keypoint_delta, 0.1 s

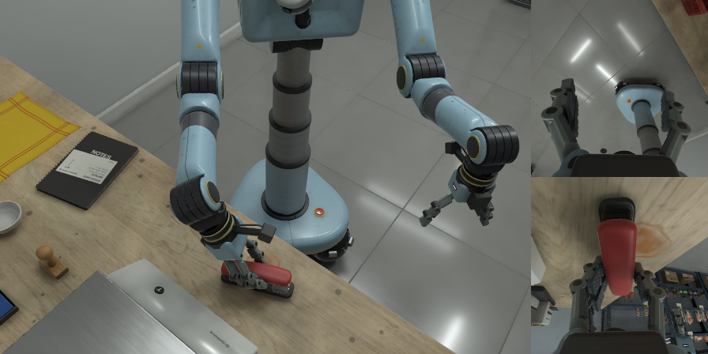R -10 811 440, 46 88 -12, 26 0 96, 34. L 401 804 565, 0 100 0, -99 0 -12, 104. Camera 854, 0 76 65, 100 0 0

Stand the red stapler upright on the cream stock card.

R495480503505501514497501484 L500500500500500501500500501
